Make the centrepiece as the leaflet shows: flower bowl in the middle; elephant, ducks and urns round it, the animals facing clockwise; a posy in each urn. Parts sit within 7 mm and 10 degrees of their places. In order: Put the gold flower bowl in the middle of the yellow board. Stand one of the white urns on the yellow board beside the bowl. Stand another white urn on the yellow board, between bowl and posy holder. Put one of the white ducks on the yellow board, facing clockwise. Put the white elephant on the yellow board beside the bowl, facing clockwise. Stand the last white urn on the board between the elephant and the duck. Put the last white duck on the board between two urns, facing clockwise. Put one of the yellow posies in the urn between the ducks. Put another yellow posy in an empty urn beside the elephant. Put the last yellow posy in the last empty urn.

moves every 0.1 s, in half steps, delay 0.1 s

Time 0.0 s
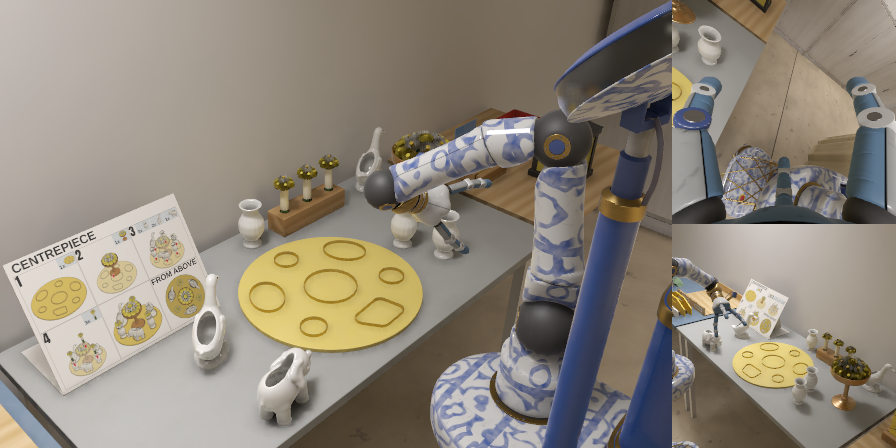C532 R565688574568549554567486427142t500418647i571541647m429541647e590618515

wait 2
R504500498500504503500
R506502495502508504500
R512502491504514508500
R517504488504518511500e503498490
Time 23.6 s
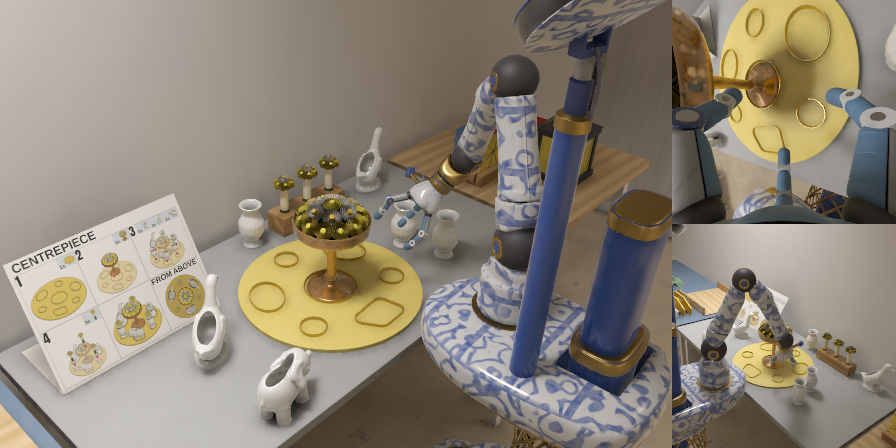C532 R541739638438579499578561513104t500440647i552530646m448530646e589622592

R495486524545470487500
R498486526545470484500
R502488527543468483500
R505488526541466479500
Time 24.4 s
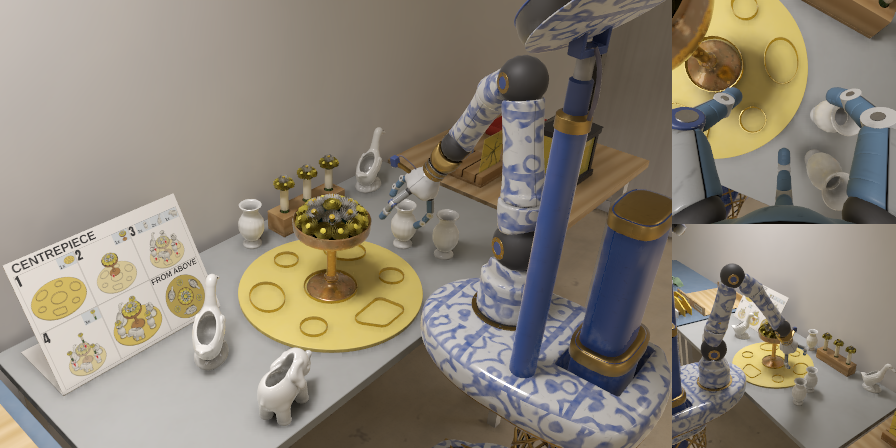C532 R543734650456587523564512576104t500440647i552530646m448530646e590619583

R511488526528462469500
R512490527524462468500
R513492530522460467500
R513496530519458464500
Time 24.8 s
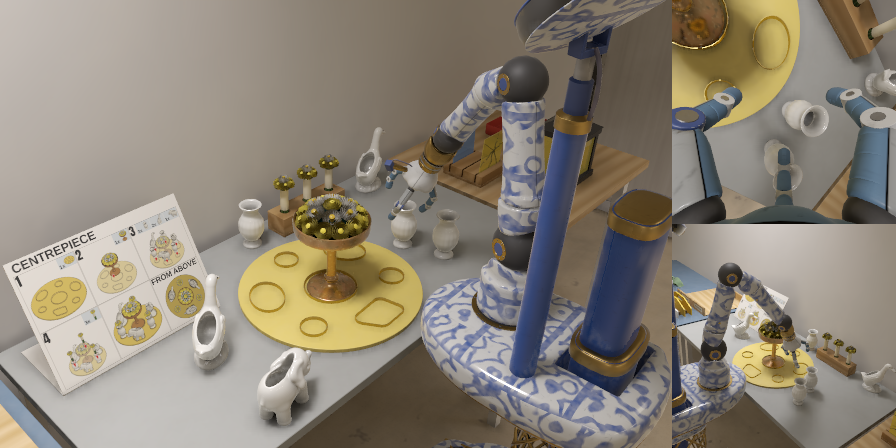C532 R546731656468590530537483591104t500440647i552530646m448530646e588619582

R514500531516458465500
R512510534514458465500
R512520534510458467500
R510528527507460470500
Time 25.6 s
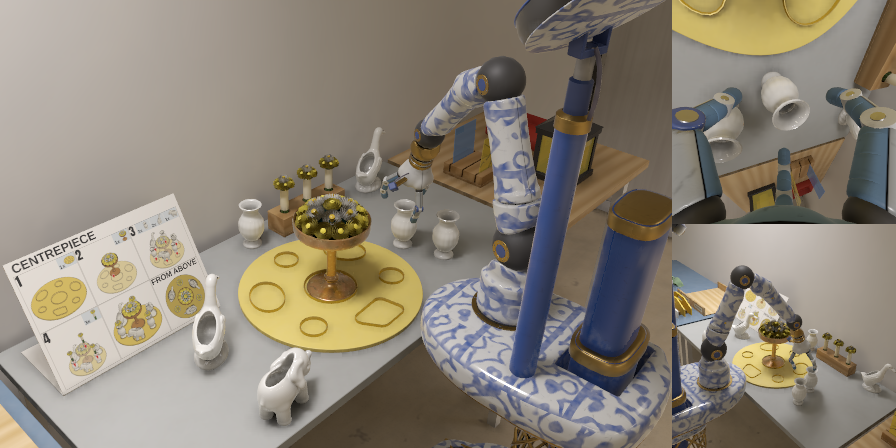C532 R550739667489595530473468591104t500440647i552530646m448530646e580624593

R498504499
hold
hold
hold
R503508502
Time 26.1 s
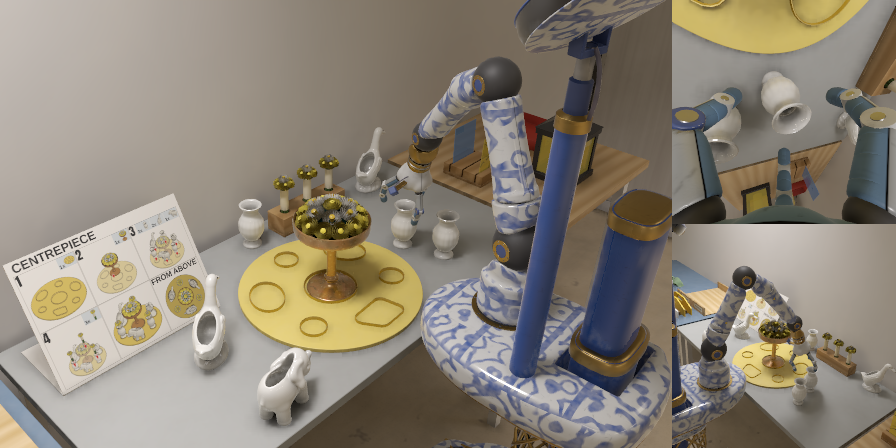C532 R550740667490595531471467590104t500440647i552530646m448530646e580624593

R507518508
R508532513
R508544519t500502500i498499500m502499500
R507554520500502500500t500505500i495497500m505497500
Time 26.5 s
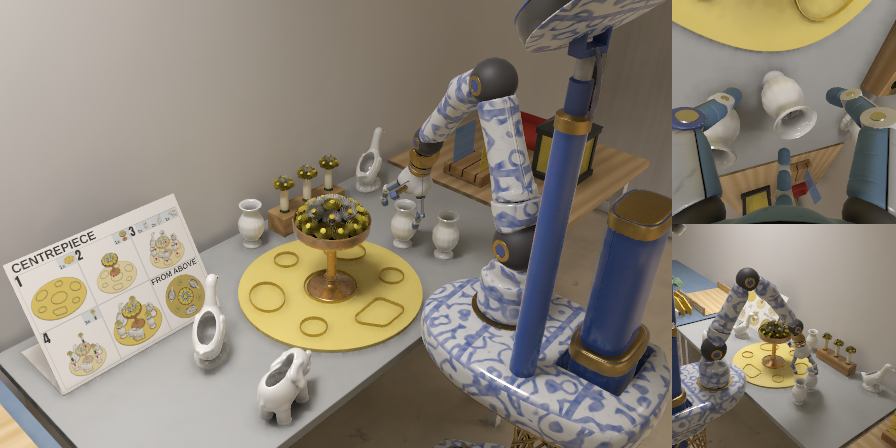C532 R551746669490595531471468590104t500440647i552530646m448530646e578627599

R503556520t500502500i498499500m502499500
R500550517
R496544515
R496534512t500499500
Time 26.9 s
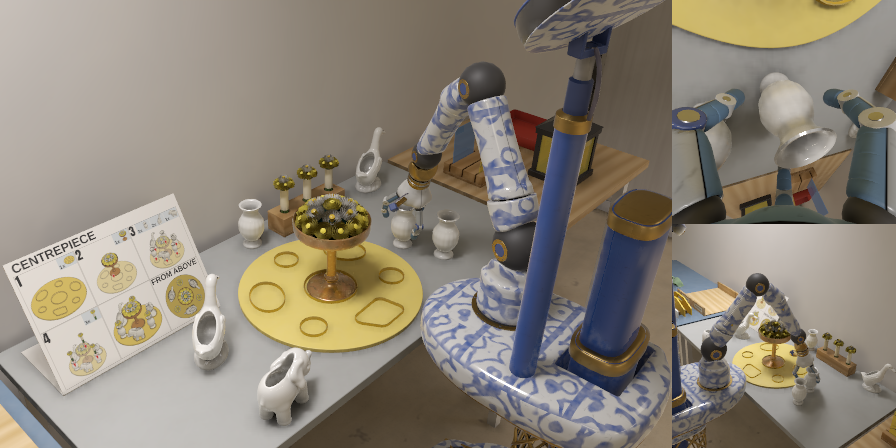C532 R551757673490595531472468590099t500443647i549529646m450529646e574633608

R497524508
R499514504
R500508503
hold
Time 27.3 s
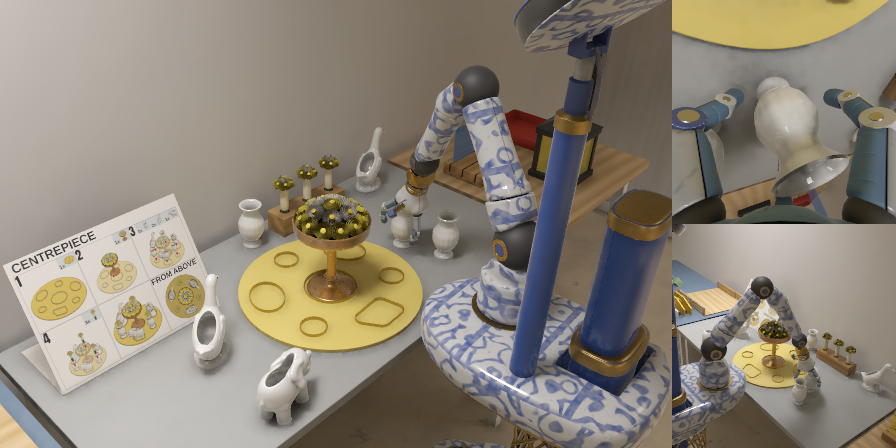C532 R551761675490595531472468590099t500442647i550529646m450529646e573635611

hold
Rt500503500i497498500m503498500
Rt500505500i495497500m505497500
Rt500505500
Ri495497500m505497500
Rt500502500i495497500m504497500
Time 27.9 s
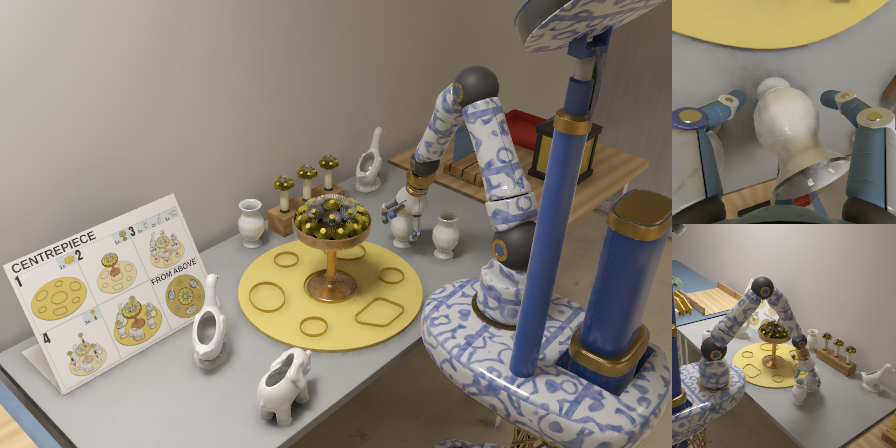C532 R551761675490595531472468590090t500447647i545526646m454527646e573635611

Rm504497500
Rt500503500i496497500m504497500
Rt500505500i496497500m504498500
Ri496498500m504498500
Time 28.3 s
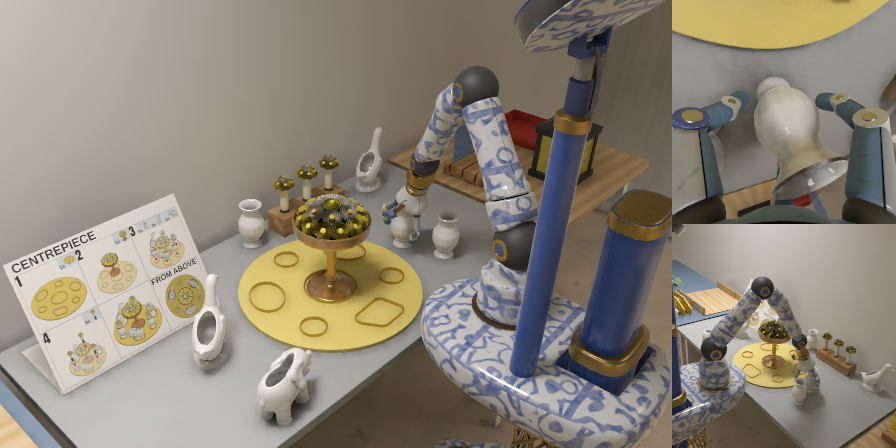C532 R551761675490595531472468590081t500449647i541523646m459523646e573635611

Rt500505500i496498500m504498500
Rt500505500i496498500m504498500
Rt500505500i496498500m504498500
Rt500505500i500500501m504498500
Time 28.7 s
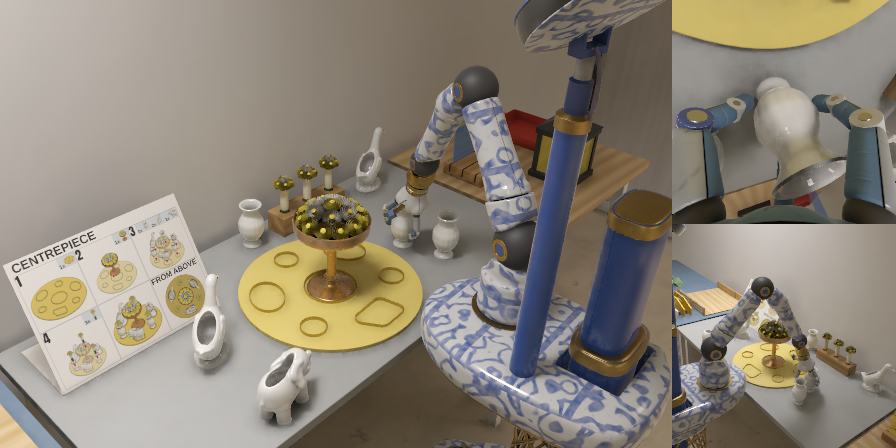C532 R551761675490595531472468590069t500456647i537521646m464521647e573635611

R500500500t500505500i501501500m504498500
Rt500505500m504498500
Rt500505500m499500500
Rt500502499i496497499m503498499
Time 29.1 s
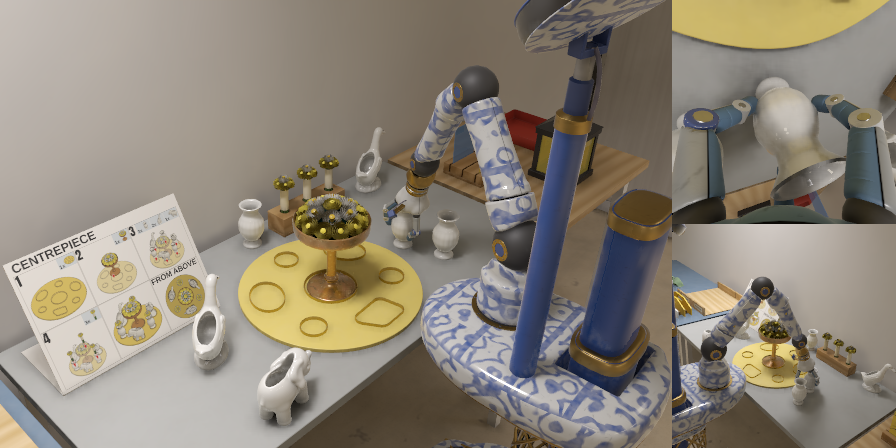C532 R551761675490595531472468590066t500460647i537522647m466520647e573635611

Rt500505498i491495498m508495498
Rt500508497i487492497m513492496
Rt500509498i488494498
Rm512493497
hold
R500498500
R500494500
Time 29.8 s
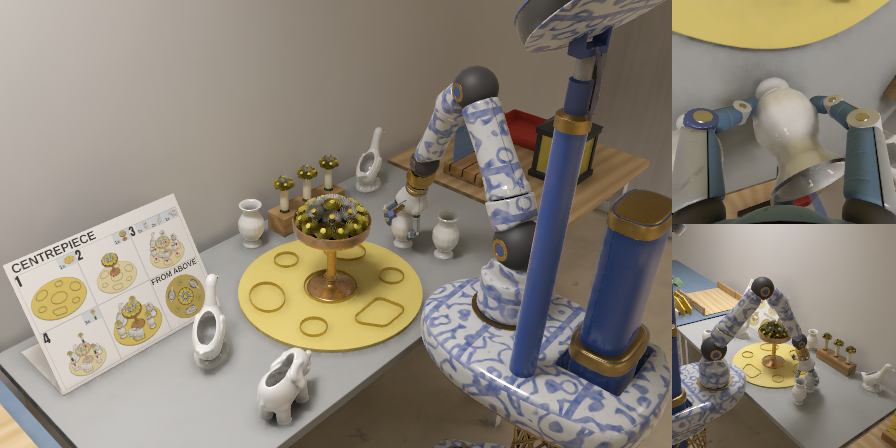C532 R551761675490595531472468590062t500461646i535520646m467519646e573635611

R500488500
R500480500
R500472500
R501464498
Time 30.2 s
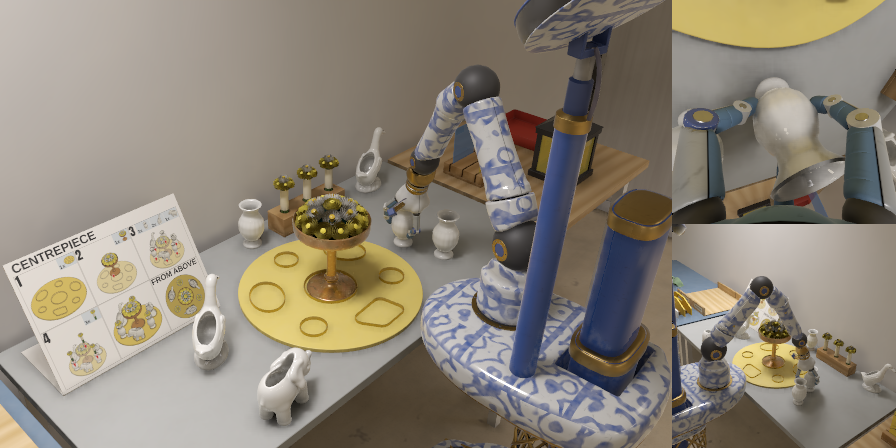C532 R551758675490595531472468590062t500461646i535520646m467519646e574633609

R501462498
R500470500i491496498m510492497
R500480500
Ri493496498m509491497
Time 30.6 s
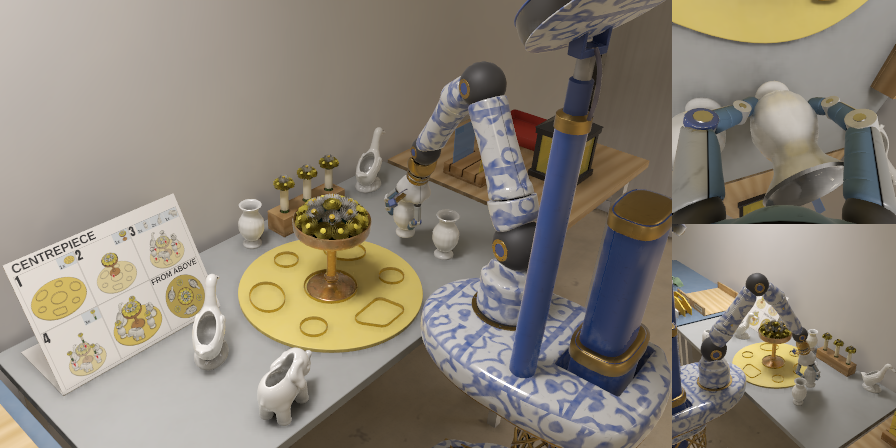C532 R551752675490595531472468590060t500461646i532519646m468520646e576630605

hold
hold
R498490499500496500500
R499480494500492500500i495496498m509490497
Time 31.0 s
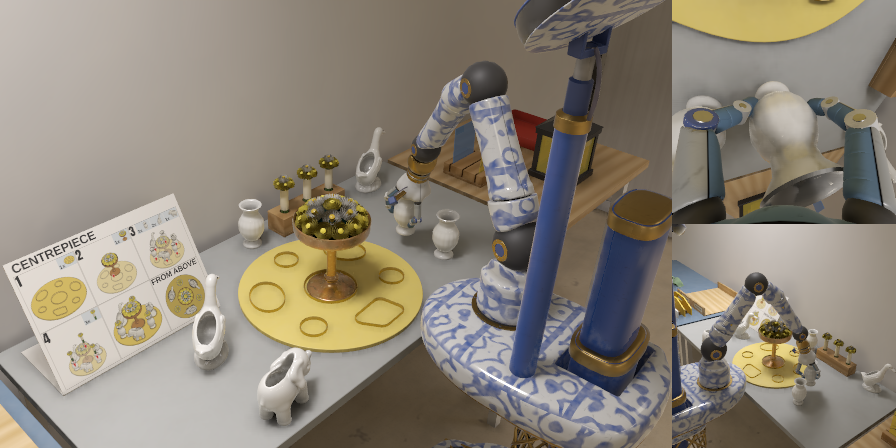C532 R551751675490595531472468590060t500461646i532519646m468519646e576630605

R498468486500486500500
R495460476498476499500
R491458463498464499500
R489460452497456500500
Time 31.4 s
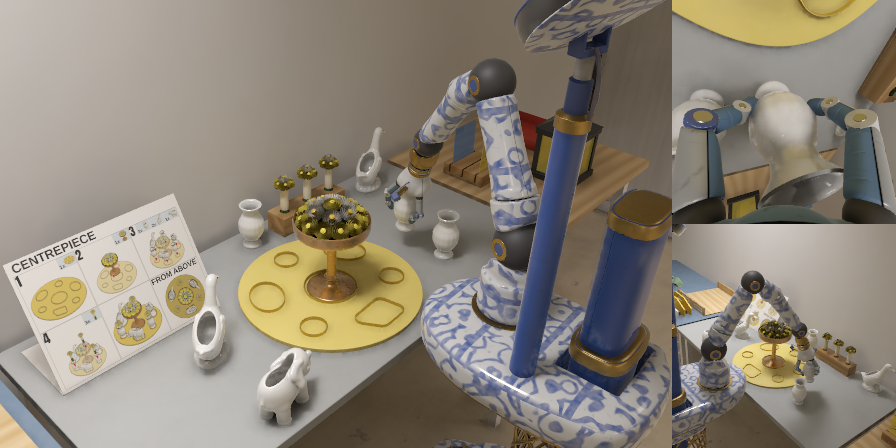C532 R550744671486595529459468585060t500460646i531519646m467518646e583626599

R488466446497452500500
R487472448497450500500i496496499m509490497
R486476449497450500500
R486478449497450500500
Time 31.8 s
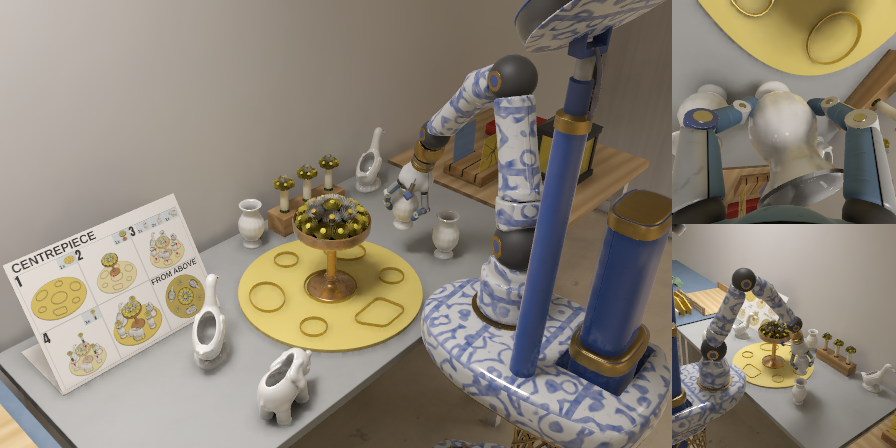C532 R547738659477595521432469566060t500460646i531519646m467518646e590622593

R487480450498448499500i497497499
R487484450497448498500
R487490450496450499500
R487496450497450500500
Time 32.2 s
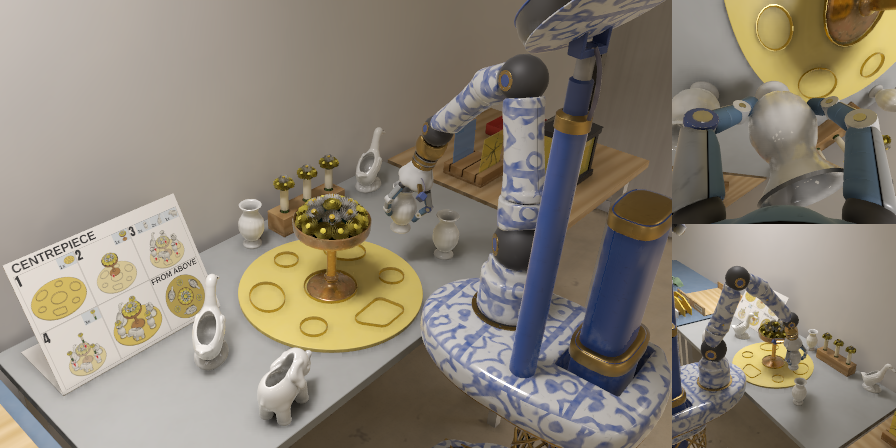C532 R544734648472596509411471536060t500460646i532519646m467518646e592621588

R487508450498450499500
R487522450498450496500i498497500m509490497
R489538454498452496500
R492548461498454499500
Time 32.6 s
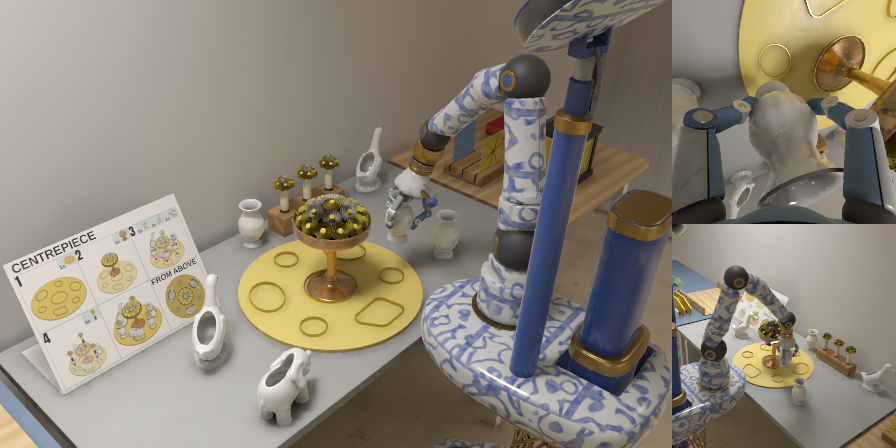C532 R541737637473596497404473502060t500460646i532519646m468518646e592621590

R493550472500462500500
R495546484500472500500
R497534490498482499500
R500524497498490499500
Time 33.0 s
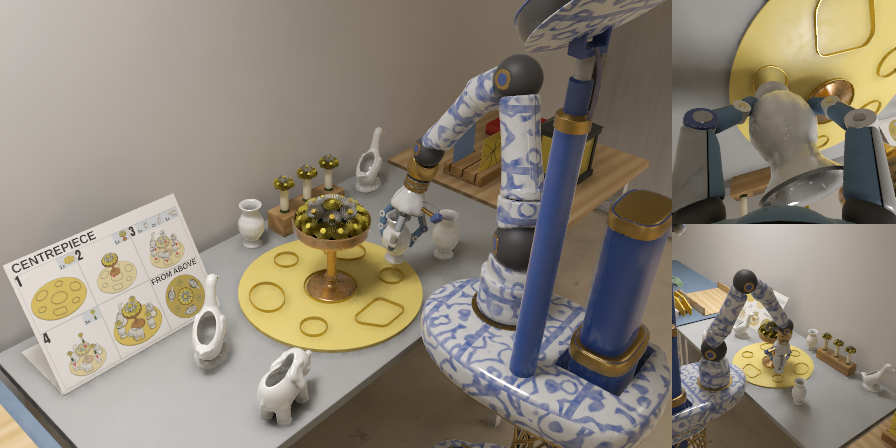C532 R540748631474596490407473477060t500460646i532518646m468518646e591625600

R500510500500496500500
R500502500
hold
hold
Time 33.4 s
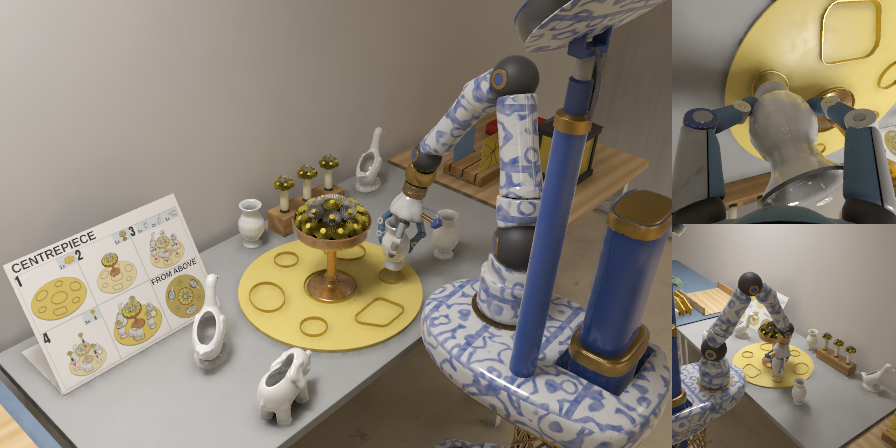C532 R540750631475596489407473474060t500460646i532518646m468518646e591626602

hold
R500502500
R499508502
R496518502
R496524502
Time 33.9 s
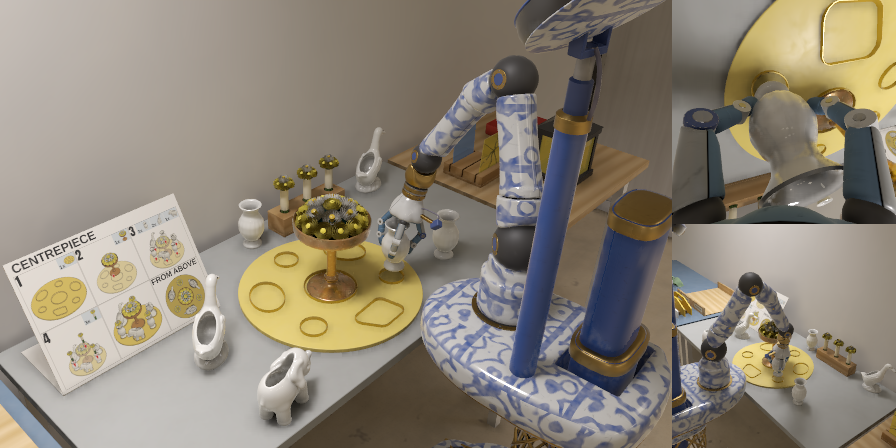C532 R539752631475596489407473474060t500460646i532518646m468518646e590627604

R497526500i498496499
R498524499
R500520500
R500514500
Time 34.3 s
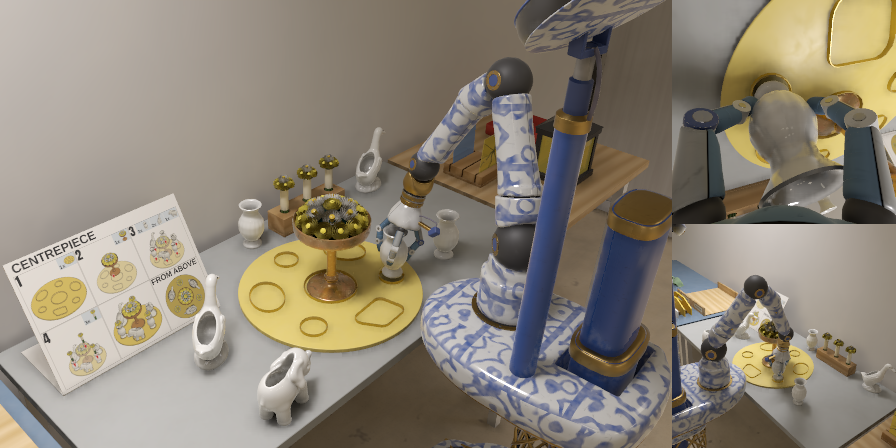C532 R539757631475596489407473474060t500460646i533518646m468518646e589630608

R500510500
R500508500
R500506500
R500504500t500507498i498498499m506493498
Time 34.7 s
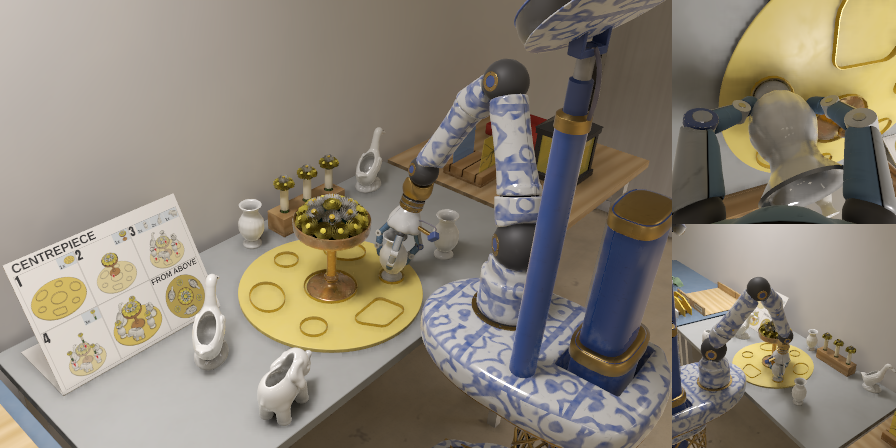C532 R539760631475596489407473474060t500460646i533518646m468518646e588631610

Rt500502500i499499500m502497500
Rt500499500i501500500m499500500
Rt500498500i501501500m499500500
Rt500498500i502501500m498500500
Rt500497500i502501500m498501500
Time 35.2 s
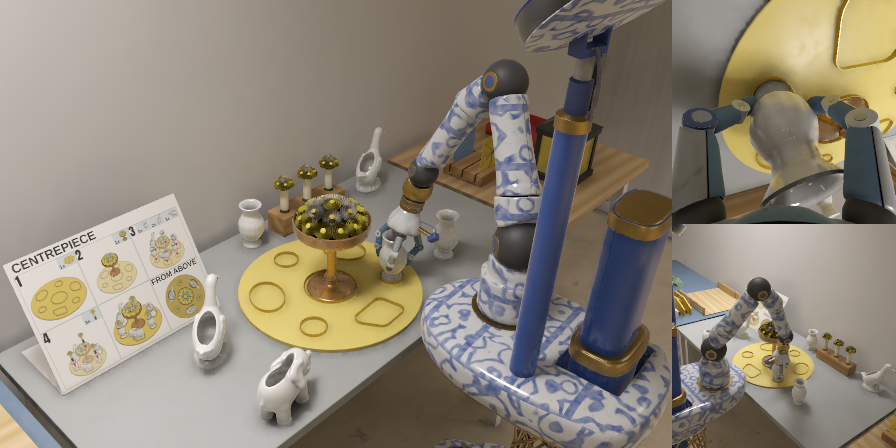C532 R539760631475596489407473474063t500458646i534518646m467519646e588631610

Rt500494500i506503500m494503500
Rt500489500i510507500m489506500
Rt500485500i514509500m486509500
Rt500487500i513509500m486508500
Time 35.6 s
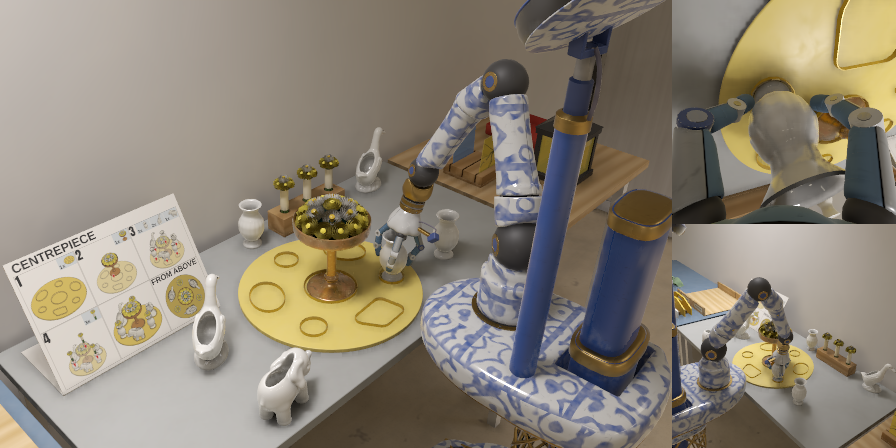C532 R539760631475596489407473474079t500450646i541523646m459523647e588631610

Rm491506500
Rt500497500i505503500
hold
hold
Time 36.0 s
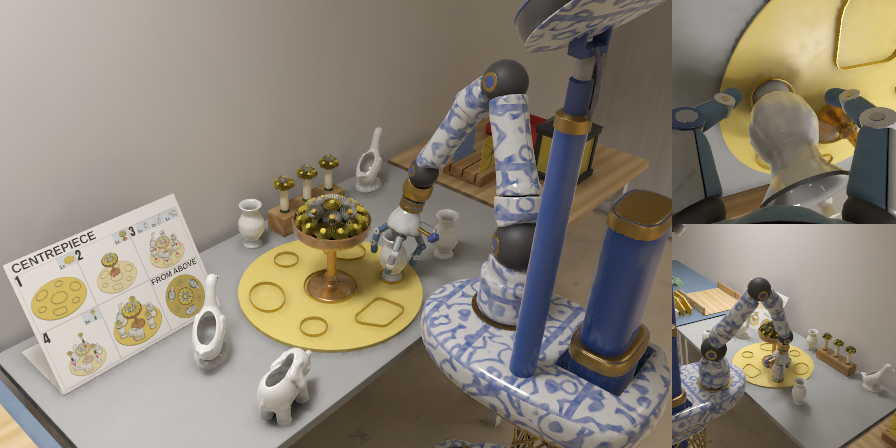C532 R539760631475596489407473474104t500440646i552530646m448530647e588631610

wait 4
R502490501
R506478502
R510462503502498501500
R514448505
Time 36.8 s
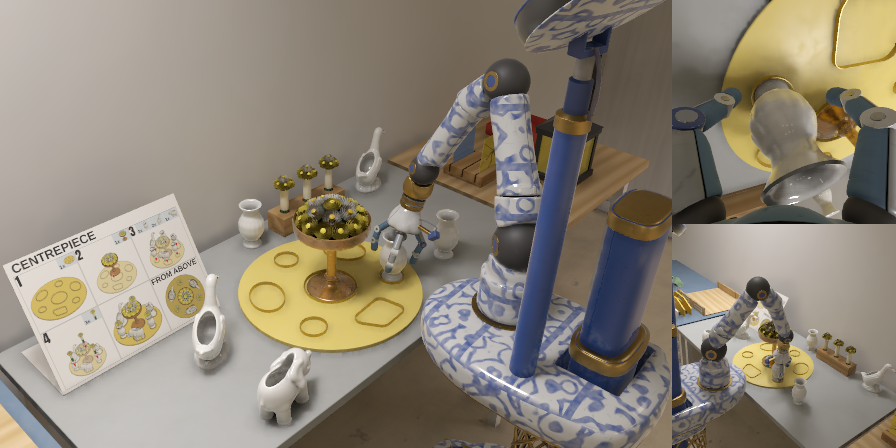C532 R540757632475596489407473474104t500440646i552530646m448530647e590629607

R515436506
R515430506
R512426507
R506424509498502499500
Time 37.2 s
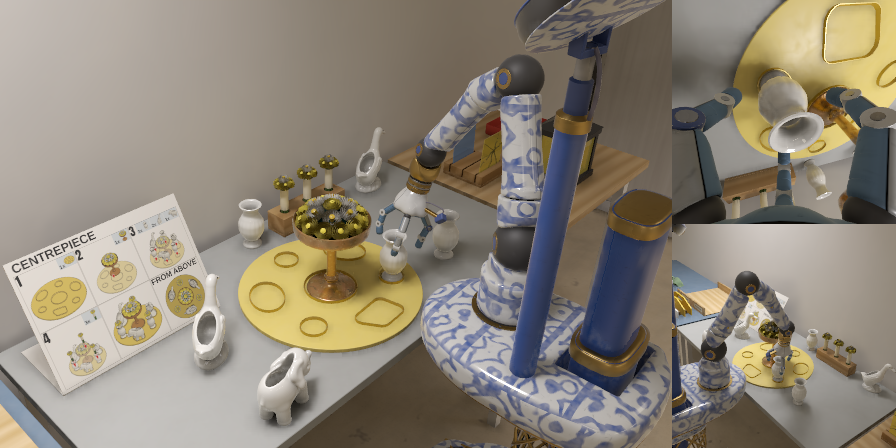C532 R543743633474596490408473474104t500440646i552530646m448530647e593622594

R495424516499504502500
R482426527498506503500
R464424538496508505500
R448424549498510506500
